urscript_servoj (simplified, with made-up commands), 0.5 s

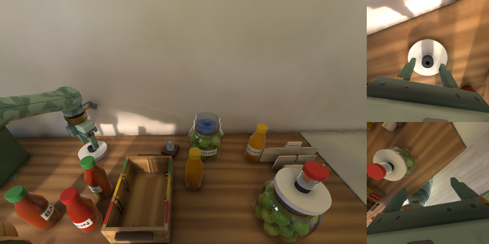R joints 142 51 -116 116 -97 105 -154, 425 -233 278, 0 0 -100, 0 -100 0, 110. L joints 108 87 -116 82 118 -86 19, 397 609 54, 0 0 -100, 0 -100 0, 60. Torso joints 276. Base. Head 29 37. Camera 167 42 525, 70 38 -60, 48 -88 0
right: servoj([2.4794, 0.8855, -2.0236, 2.0311, -1.6852, 1.8255, -2.6897])
right: rq_move(0)
left: servoj([1.8831, 1.5214, -2.0195, 1.4292, 2.0578, -1.4958, 0.3330])
left: rq_move(116)
set_torso([0.276])
set_base([0.000, 0.000, 0.0000])
set_head([0.5002, 0.6488])

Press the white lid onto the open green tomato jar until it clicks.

left: servoj([1.8255, 1.4979, -2.0429, 1.4075, 2.0409, -1.3953, 0.2916])
set_base([0.000, 0.000, -0.0001])
